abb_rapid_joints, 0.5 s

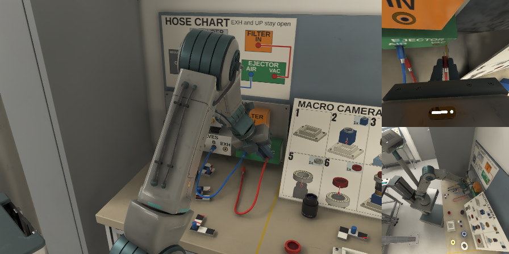R joints -6 28 20 108 -70 37 54, 629 128 940, 56 -24 -79, 26 -86 44, 12. Torso joints 466. Base. Camera -175 -371 1490, 62 65 -43, 71 -70 -4
MoveAbsJ [-6.5,28.0,19.8,108.4,-69.6,37.1,53.6], vmax, fine, tool0;
g_MoveTo 12.2;
Set_torso [465.9];
Set_base [0.0,0.0,0.0];

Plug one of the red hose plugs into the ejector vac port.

MoveAbsJ [-7.1,31.1,18.8,107.9,-73.4,33.4,54.6], vmax, fine, tool0;
g_MoveTo 0.2;
